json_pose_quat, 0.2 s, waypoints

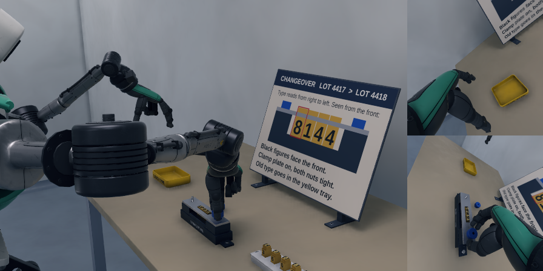R 497 -205 70, 0 0 -100, 51 86 0, 30, tips 15 24 124, 24 70 126, 6 69 125, -10 40 65, -22 40 58. L 541 251 158, 0 0 -100, -100 0 0, 96, tips 15 12 123, 23 -106 124, 6 -106 125, -10 -40 66, -21 -39 60. Base. Camera 11 -1055 511, 46 85 -27, 87 -48 -4
{"right": {"position": [0.497, -0.205, 0.070], "rotation": [0.001, 0.263, 0.965, 0.001], "gripper": 0.030, "thumb": [0.015, 0.024, 0.124], "index": [0.024, 0.070, 0.126], "middle": [0.006, 0.069, 0.125], "ring": [-0.010, 0.040, 0.065], "little": [-0.022, 0.040, 0.058]}, "left": {"position": [0.541, 0.251, 0.158], "rotation": [0.001, 0.707, -0.707, 0.000], "gripper": 0.096, "thumb": [0.015, 0.012, 0.123], "index": [0.023, -0.106, 0.124], "middle": [0.006, -0.106, 0.125], "ring": [-0.010, -0.040, 0.066], "little": [-0.021, -0.039, 0.060]}, "base": [0.000, 0.000, 0.000]}

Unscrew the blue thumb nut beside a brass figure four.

{"right": {"position": [0.496, -0.202, 0.070], "rotation": [0.001, 0.435, 0.901, 0.006], "gripper": 0.031, "thumb": [0.015, 0.023, 0.124], "ring": [-0.010, 0.041, 0.067], "little": [-0.022, 0.040, 0.059]}, "left": {"rotation": [0.000, 0.707, -0.707, 0.000], "ring": [-0.010, -0.040, 0.067]}}
